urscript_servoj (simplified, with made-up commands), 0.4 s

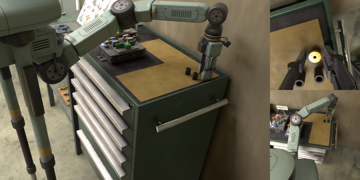R joints 0 114 95 64 66 96 -38, 739 -343 23, 0 0 -100, -44 -90 0, 37. Torso joints 618. Base. Camera -111 -817 545, 57 60 -56, 74 -67 5
servoj([0.0002, 1.9864, 1.6546, 1.1202, 1.1577, 1.6771, -0.6706])
rq_move(175)
set_torso([0.618])
set_base([0.000, 0.000, 0.0000])

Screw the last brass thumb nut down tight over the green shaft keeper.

servoj([0.0010, 1.9879, 1.6549, 1.1183, 1.1563, 1.6784, -0.6784])
rq_move(229)
